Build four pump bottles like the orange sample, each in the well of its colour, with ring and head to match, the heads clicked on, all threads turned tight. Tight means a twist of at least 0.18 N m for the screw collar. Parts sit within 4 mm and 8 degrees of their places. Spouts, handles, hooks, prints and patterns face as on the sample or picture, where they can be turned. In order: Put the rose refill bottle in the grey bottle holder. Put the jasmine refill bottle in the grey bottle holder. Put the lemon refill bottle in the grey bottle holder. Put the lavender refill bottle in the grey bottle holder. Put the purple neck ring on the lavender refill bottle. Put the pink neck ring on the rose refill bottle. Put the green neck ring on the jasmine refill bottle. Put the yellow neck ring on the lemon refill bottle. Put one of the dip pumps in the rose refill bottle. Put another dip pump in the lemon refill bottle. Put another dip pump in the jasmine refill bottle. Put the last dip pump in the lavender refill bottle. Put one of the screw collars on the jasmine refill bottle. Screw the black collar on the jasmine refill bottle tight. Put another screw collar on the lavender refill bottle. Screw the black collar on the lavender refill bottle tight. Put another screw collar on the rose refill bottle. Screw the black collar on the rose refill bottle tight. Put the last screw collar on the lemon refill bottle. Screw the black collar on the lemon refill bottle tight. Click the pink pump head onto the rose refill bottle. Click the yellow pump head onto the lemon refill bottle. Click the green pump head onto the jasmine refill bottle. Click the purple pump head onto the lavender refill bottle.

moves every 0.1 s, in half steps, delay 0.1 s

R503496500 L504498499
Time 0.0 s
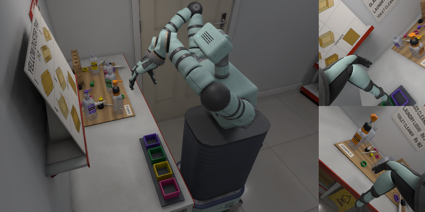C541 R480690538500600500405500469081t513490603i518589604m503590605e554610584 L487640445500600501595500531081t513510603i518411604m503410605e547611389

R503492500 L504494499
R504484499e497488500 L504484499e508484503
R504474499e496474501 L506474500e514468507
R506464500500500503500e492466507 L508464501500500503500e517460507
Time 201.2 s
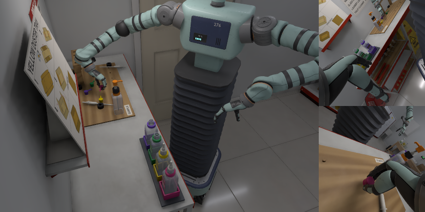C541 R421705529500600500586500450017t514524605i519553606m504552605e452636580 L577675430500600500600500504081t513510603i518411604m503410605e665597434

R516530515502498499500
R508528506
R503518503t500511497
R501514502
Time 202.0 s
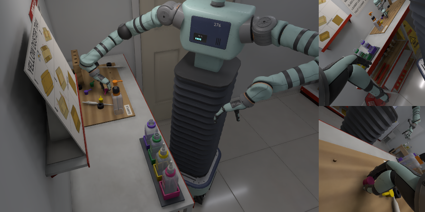C541 R424714533501600500589499454016t513524605i519553606m504552605e455641580 L577675430500600500600500504081t513510603i518411604m503410605e665597434

Rt501508498i499494498m500498499
Rt500503499i500498499m500499499
Rt500499500i500501500m500501500
Rt500499500i500501500m500501500
Rt500498500i500502500m500502500
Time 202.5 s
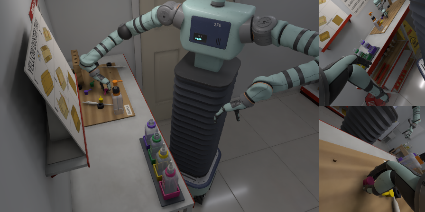C541 R424714533501600500589500454018t513522605i519554606m504553605e455641580 L577675430500600500600500504081t513510603i518411604m503410605e665597434

Rt500498500i500502500m500503500
Rt500495500i500507500m500507500
Rt500494500i500508500m500508500
Rt500496500
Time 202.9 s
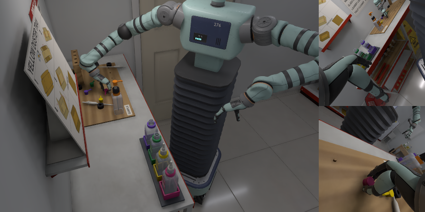C541 R424714533501600500589500454024t513520605i519557606m504556605e455641580 L577675430500600500600500504081t513510603i518411604m503410605e665597434

Ri499503500
hold
hold
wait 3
Re516526497
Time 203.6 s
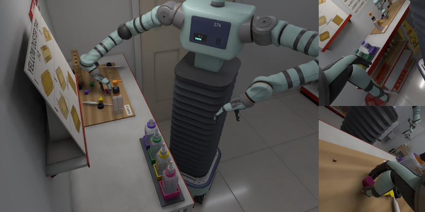C541 R424714533501600500589500454034t513516605i518563606m504562605e455641580 L577675430500600500600500504081t513510603i518411604m503410605e665597434

Re527546492
Re529546488
Re528544483
Re527544479
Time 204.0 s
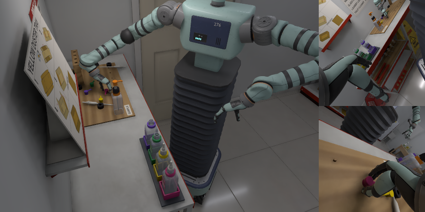C541 R424714533501600500589499454034t513516605i518563606m504562605e459648578 L577675430500600500600500504081t513510603i518411604m503410605e664597434

Re520534480
R501498502
hold
hold
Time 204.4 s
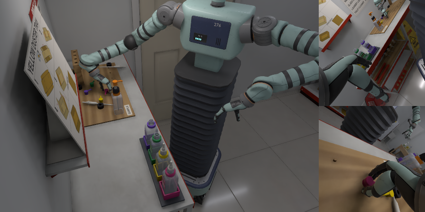C541 R424714533501600500589500454034t513516605i518563606m504562605e463655575 L577675430500600500600500504081t513510603i518411604m503410605e665597434

R501482502498504501500m500501500
R500466500498510501500t500494500i500505500m500506500
R496466495500518500500t500492500i500508500m500508500
R491470489500526500500
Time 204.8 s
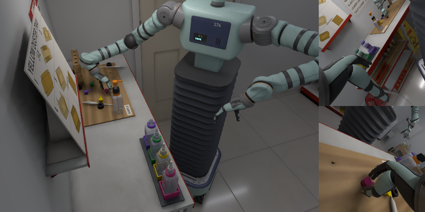C541 R424711533500600500587500450036t513515605i518564606m504564605e463654577 L577675430500600500600500504081t513510603i518411604m503410605e664597434

R484470482500532500500
R478470474500536500500
R471472467500536500500
R466474464498536501500
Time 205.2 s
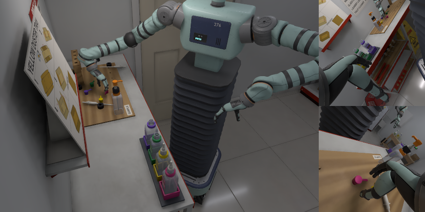C541 R420705529500600500573500431050t513508605i518571606m504570605e463652578 L577675430500600500600500504081t513510603i518411604m503410605e665597434

R463474461498536501500
R463476458498536501500e489500470
R462480456498536501500e489502467
R460482458498536501500e488498468
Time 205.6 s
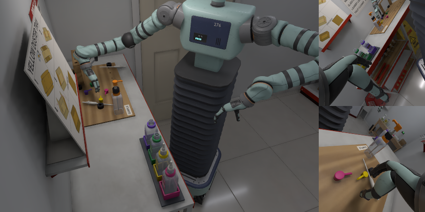C541 R412700520500600500551500414050t513508605i518571606m504570605e460652573 L577675430500600500600500504081t513510603i518411604m503410605e664597434

R463484461500536500500e491498471
R466486461501536502500
R471494467500534503500
R476496473498534501500
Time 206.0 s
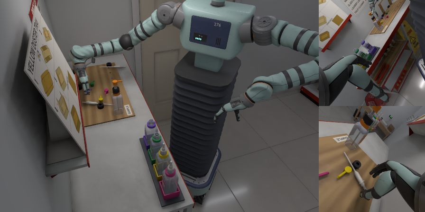C541 R403697510500600500525500403050t513508605i518571606m504570605e458651566 L577675430500600500600500504081t513510603i518411604m503410605e664597434

R483500480498532501500
R488502486500528503500
R495502494500522503500
R499502498500516500500
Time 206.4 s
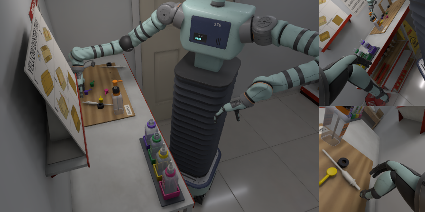C541 R398698505500600500501500400050t513508605i518571606m504570605e458652564 L577675430500600500600500504081t513510603i518411604m503410605e665596434

R500500500500510500500
hold
hold
R503516503500498500500t500503500i500499500m500497500
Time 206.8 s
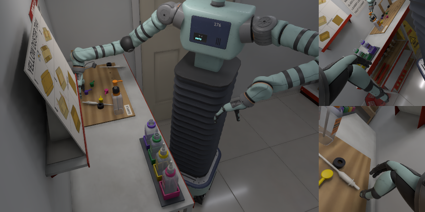C541 R398699505499600500493500400050t513508605i518571606m504570605e459653565 L577675430500600500600500504081t513510603i518411604m503410605e665596434

R505536503t500505500i500497500m500495500
R505548503
R503552503t500505500i500497500m500495500
R501542502t500504500i500496500m500495500
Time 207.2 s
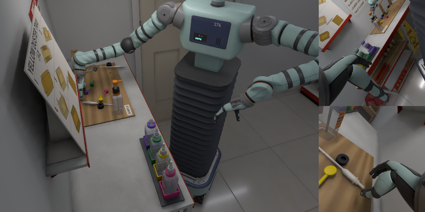C541 R398706505500600500493500400043t513512605i518569606m504567605e460655563 L577675430500600500600500504081t513510603i518411604m503410605e665596434

R503530500t500504500i500495500m500495500
R504516502t500504500i500494500m500495500
Rt500504500i500494500m500495500
R501496502t500505500i500493500m500495500
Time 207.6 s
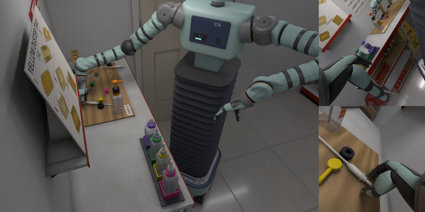C541 R398714505500600500494500400034t513516605i518564606m504561605e461656560 L577675430500600500600500504081t513510603i518411604m503410605e665596434

R501496502499498498500t500505500i500493500m500495500
Rt500505500i500493500m500495500
Rt500505500i500492500m500495500
Rt500505500i500492500m500495500
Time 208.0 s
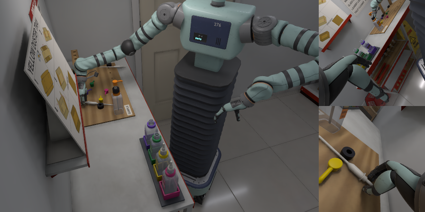C541 R398714505500600500494500400022t513521605i518556606m504555605e461656560 L577675430500600500600500504081t513510603i518411604m503410605e665596434

Rt500505500i500492500m500495500
R501496502t500506500i500492499m500495500
Rt500506500i500492499m500495500
Rt500506500m500495500
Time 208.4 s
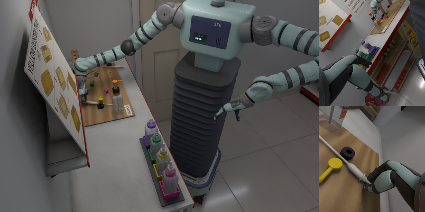C541 R398714505500600500494500400009t513527605i518547606m504549605e461656560 L577675430500600500600500504081t513510603i518411604m503410605e665596434

Rt500501499i500498499m500495500
Rt500505498i500496498m500499499
Rt501510497i499494498m500498499
Rt501516495i499491497m500498498
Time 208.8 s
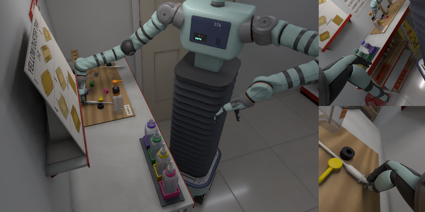C541 R398714505500600500494500400005t513527605i518544606m504545606e461656559 L577675430500600500600500504081t513510603i518411604m503410605e665596434

Rt501516495i499490496m500497498
Ri499489496m500496498
hold
hold
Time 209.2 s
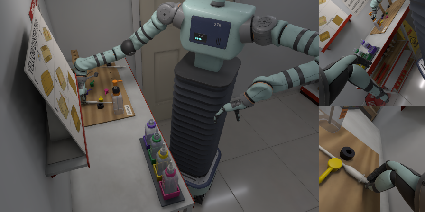C541 R398714505500600500494500400004t512529605i518544606m504546605e461656559 L577675430500600500600500504081t513510603i518411604m503410605e665596434

R501482489
R500464479
R501436483
R502412490
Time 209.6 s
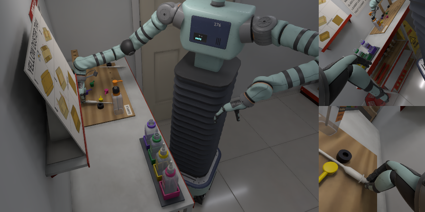C541 R398710503500600500494500400004t512529605i518544606m504546605e460655559 L577675430500600500600500504081t513510603i518411604m503410605e665596434

R502398496
R503390500
R501390502
R503390500498500501500t503515495e478466517
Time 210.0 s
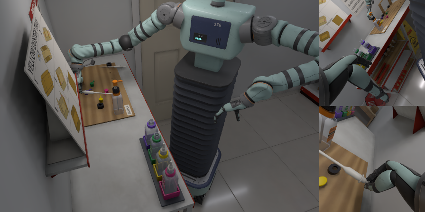C541 R398689501500600500494500400004t512529605i518544606m504546605e457650565 L577675430500600500600500504081t513510603i518411604m503410605e665596434

R507390496499496511500e482468519
R516392491500492521500e484468522
R531396481500490527500e489472521
R545404469498490528500e491478514
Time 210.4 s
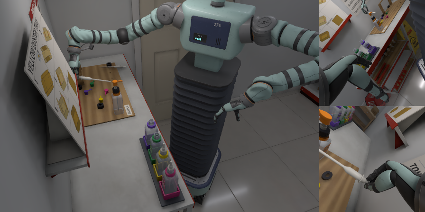C541 R399665500491600500497500400004t512529605i518544606m504546605e452642570 L577675430500600500600500504081t513510603i518411604m503410605e665597434

R557416458498490528500e493482504
R566428451497490527500e492486494
R572436445495490525500e491488487
R576446441495490525500e489492478
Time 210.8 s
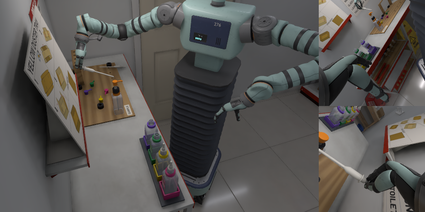C541 R410646491469595498505499400004t512529605i518544606m504546605e450638572 L577675430500600500600500504081t513510603i518411604m503410605e665596434

R579452439495490525500e488492468
R581460437494490524500e487492458
R582464436493490522500e489494448
R584470435494490521500e491498438
